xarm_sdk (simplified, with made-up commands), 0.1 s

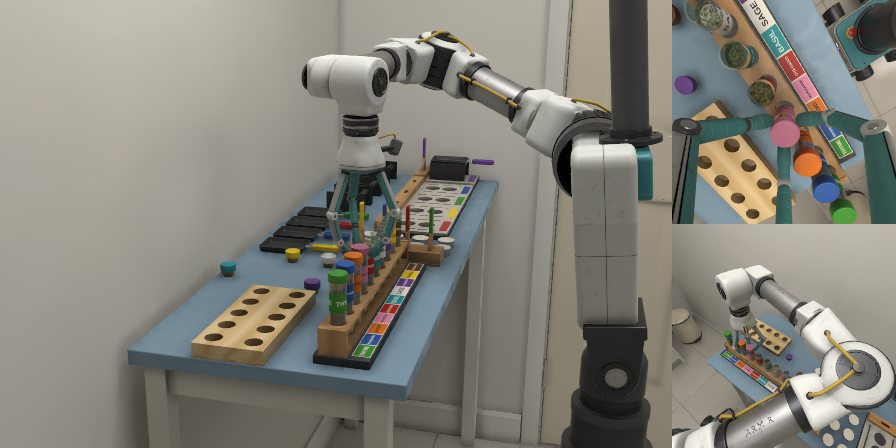R 431 -61 987, 0 0 -100, -43 90 0, 30, tips 0 -20 197, 19 11 198, -19 11 199. Base. Camera 96 1334 1467, 25 -92 -29, -97 -26 0
arm.set_servo_cartesian([431.3, -61.5, 987.2, -180.0, 0.1, -154.2])
arm.set_gripper_position(146)
arm.move_thumb(0.0, -20.2, 197.4)
arm.move_index(19.1, 10.6, 198.4)
arm.move_middle(-19.3, 11.0, 198.8)
base.move(0.0, 0.0, 0.0)

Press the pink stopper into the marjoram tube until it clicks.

arm.set_servo_cartesian([431.7, -62.9, 996.1, -179.9, 0.2, -154.2])
arm.set_gripper_position(214)
arm.move_thumb(0.0, -31.2, 198.4)
arm.move_index(27.1, 15.6, 198.4)
arm.move_middle(-27.3, 16.0, 198.8)
base.move(-0.1, 0.0, 0.0)
